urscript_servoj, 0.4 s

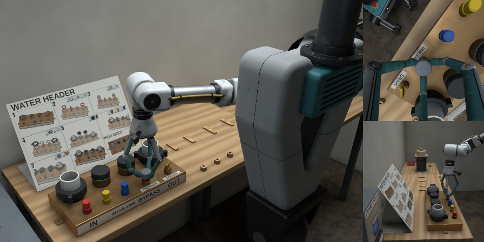R joints 54 26 -74 103 58 -96 64, 520 -39 87, -1 0 -100, 99 13 -1, 31, tips 0 -22 199, 18 11 199, -20 11 199. Torso joints 502. Base. Camera -284 510 787, 67 -58 -47, -65 -76 1
servoj([0.9363, 0.4481, -1.2961, 1.7957, 1.0158, -1.6701, 1.1121])
rq_move(210)
set_thumb([0.000, -0.022, 0.199])
set_index([0.018, 0.011, 0.199])
set_middle([-0.020, 0.011, 0.199])
set_torso([0.502])
set_base([0.000, 0.000, 0.0000])

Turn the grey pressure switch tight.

servoj([0.8532, 0.4223, -1.1918, 1.7993, 0.9448, -1.7329, 1.7526])
rq_move(233)
set_thumb([0.000, -0.011, 0.196])
set_index([0.003, 0.004, 0.194])
set_middle([-0.005, 0.002, 0.194])
set_torso([0.501])
set_base([0.000, 0.000, -0.0001])
